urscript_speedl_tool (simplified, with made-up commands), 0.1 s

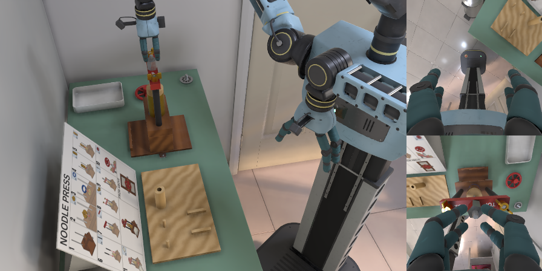R -160 712 1077, 3 100 2, -15 -1 99, 22, tips 19 -19 131, 19 19 131, -19 19 131, -19 -19 131. L 246 671 633, 0 100 0, -70 0 71, 112, tips 19 66 131, 19 -66 131, -19 -66 131, -19 66 131. Base. Camera 1083, 1 71 71, 100 -1 0

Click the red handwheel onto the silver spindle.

right: speedl(in_tool([-0.019, -0.035, -0.031, 0.00, 0.00, 0.00]), a=5)
right: rq_move(204)
right: set_thumb([0.000, 0.000, 0.000])
right: set_index([0.000, 0.000, 0.000])
right: set_middle([0.000, 0.000, 0.000])
right: set_ring([0.000, 0.000, 0.000])
left: speedl(in_tool([0.000, 0.000, 0.000, 0.00, 0.00, 0.00]), a=5)
left: rq_move(0)
left: set_thumb([0.000, 0.000, 0.000])
left: set_index([0.000, 0.000, 0.000])
left: set_middle([0.000, 0.000, 0.000])
left: set_ring([0.000, 0.000, 0.000])
set_base([0.000, 0.000, 0.00])
